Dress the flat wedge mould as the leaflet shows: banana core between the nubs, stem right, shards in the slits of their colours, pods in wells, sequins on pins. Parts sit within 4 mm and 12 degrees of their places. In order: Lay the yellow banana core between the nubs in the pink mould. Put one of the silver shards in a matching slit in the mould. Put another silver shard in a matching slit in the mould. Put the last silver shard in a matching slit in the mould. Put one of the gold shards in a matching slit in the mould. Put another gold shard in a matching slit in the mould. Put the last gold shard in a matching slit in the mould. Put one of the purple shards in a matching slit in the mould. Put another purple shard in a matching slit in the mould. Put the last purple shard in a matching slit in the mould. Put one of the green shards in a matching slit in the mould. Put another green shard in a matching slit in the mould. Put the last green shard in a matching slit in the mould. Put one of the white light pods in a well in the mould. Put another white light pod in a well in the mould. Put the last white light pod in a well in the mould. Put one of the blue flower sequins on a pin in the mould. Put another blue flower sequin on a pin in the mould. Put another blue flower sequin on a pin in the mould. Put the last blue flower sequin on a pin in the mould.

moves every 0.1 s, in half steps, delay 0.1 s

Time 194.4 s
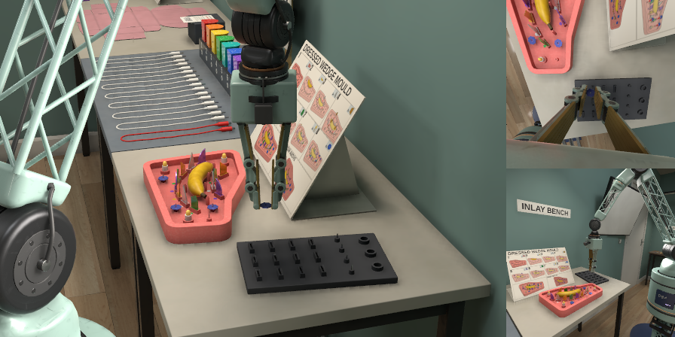C525 R505680609502600499600498496021e466497555

R410502560503496504500
R412504559503494504500
R422510553
R437520545502496505500
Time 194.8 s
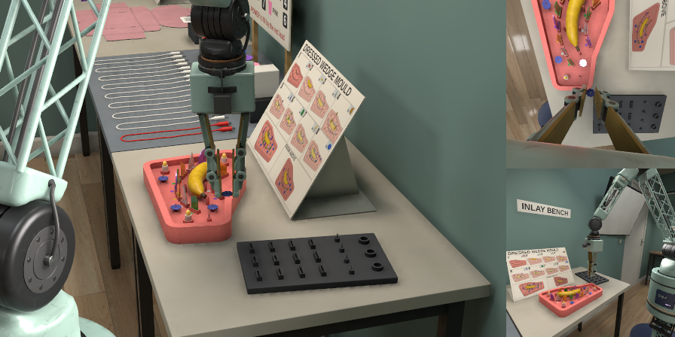C525 R484680623502600499600498499021e455498562

R462528528
R483532512503500504500
R495520502
R500508500
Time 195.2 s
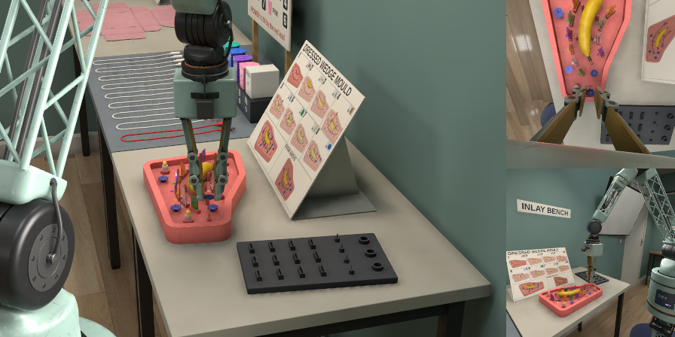C525 R476686628500600499600500500021e452501569

hold
hold
R499514502
R499526502
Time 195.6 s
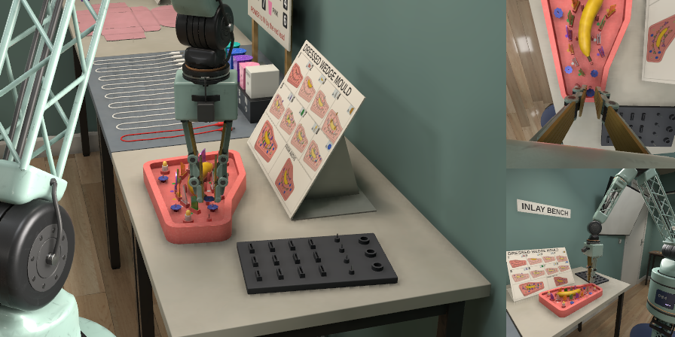C525 R477686628500600500600500500021e453502570

R500534500
R500528500
R500524500
R498520499
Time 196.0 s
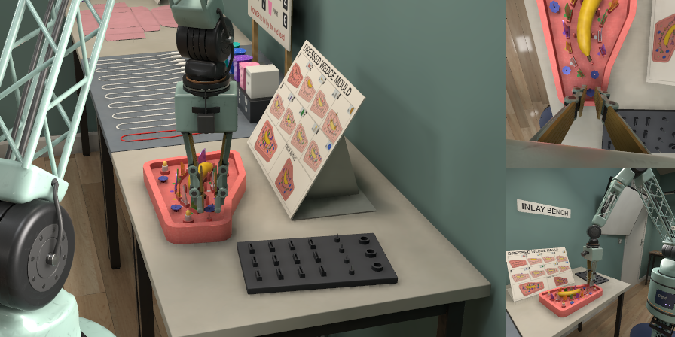C525 R477692628500600500600500500021e454505574

R500516500
R500512500
R500510500
R500508500
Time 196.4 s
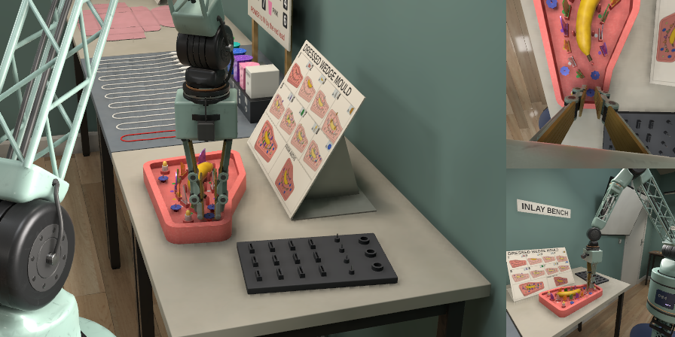C525 R476696628500600500600500500021e455507577

R500506500
hold
hold
R500500500500500500515
R500500500500500500505
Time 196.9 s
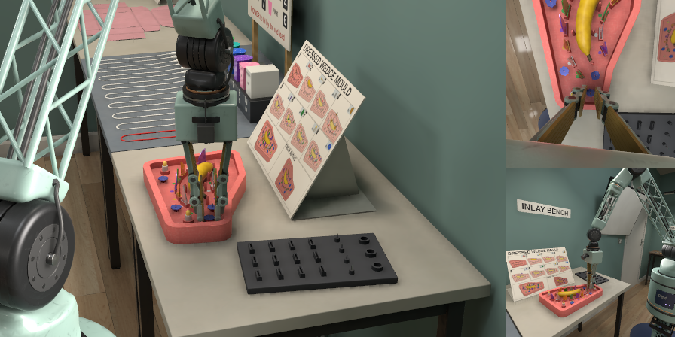C525 R476697628500600500600500500021e455508577

hold
hold
hold
hold
R500484500
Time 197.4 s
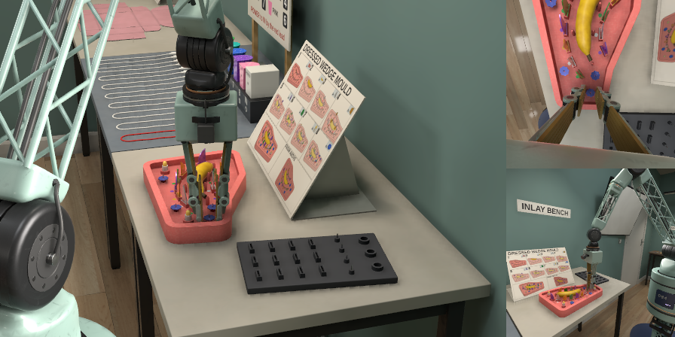C525 R476697628500600500600500500026e455508577

R500462500
R498436499
R499420502500500500540
R496410512500500500540
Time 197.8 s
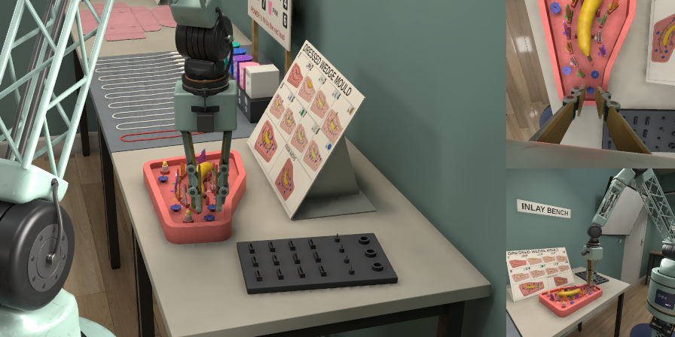C525 R476692628500600500600500500026e453503572

R491412527497500501540
R484420541497500501540
R480428553497500501540
R479438555499500502540
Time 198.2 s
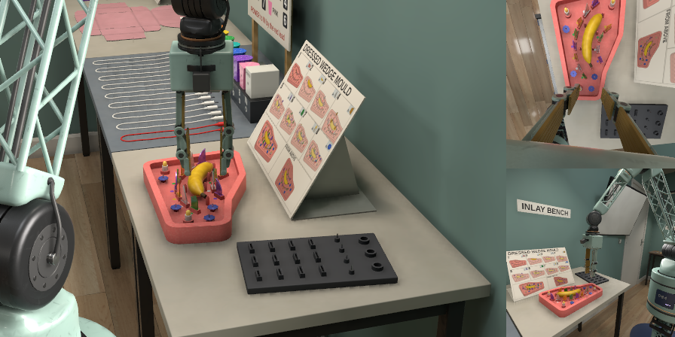C525 R475671633500600501600500500065e447496562

R481450551499500502540
R486466538500500500540
R489478526500500500540
R496490513502498501540
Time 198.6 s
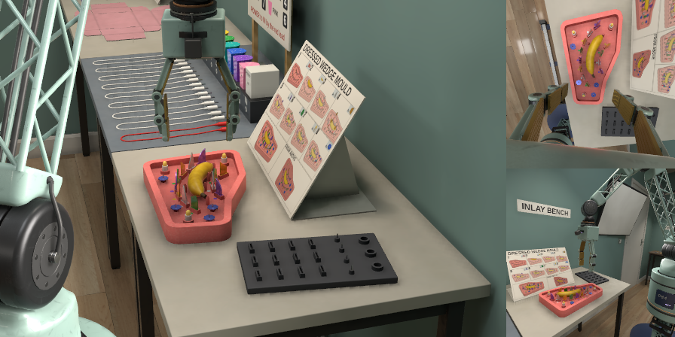C525 R471659643501600499600499500123e443495561

R500496504502498501539
hold
hold
hold
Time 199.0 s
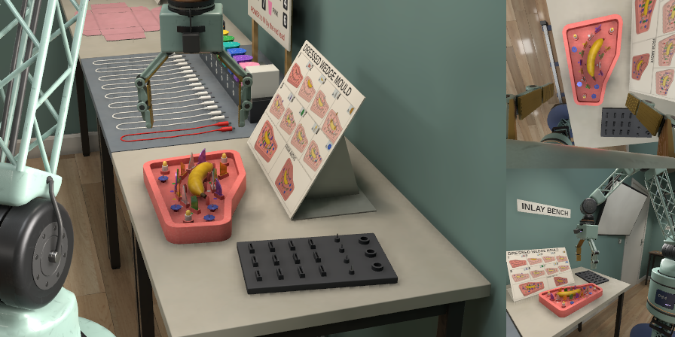C525 R470658645500600500600500501173e442494561

hold
hold
hold
hold
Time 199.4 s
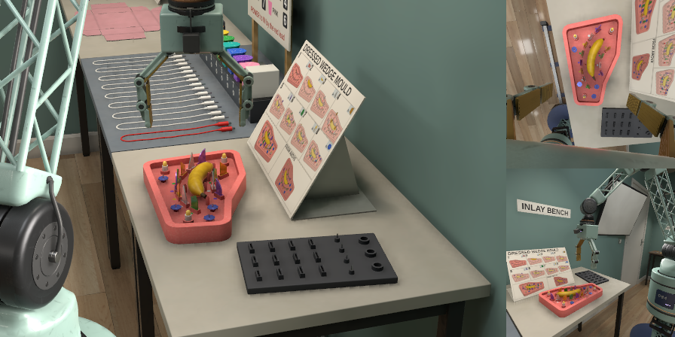C525 R470658645500600500600500501176e442494561

hold
hold
hold
hold
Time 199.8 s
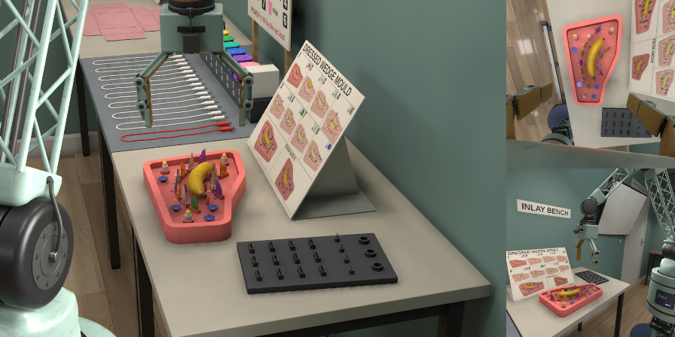C525 R470658645500600500600500501176e442494561

done
